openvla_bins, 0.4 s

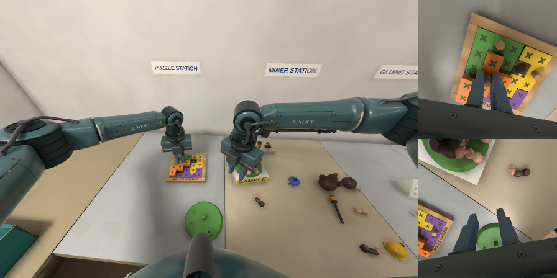R 90 111 454, 1 78 62, 70 44 -56, 30. L -122 90 597, 1 78 62, 99 -9 9, 12. Base. Camera 488, 0 -79 -62

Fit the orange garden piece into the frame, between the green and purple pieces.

128 128 128 128 128 128 70 128 131 131 128 129 128 0 128 128 128
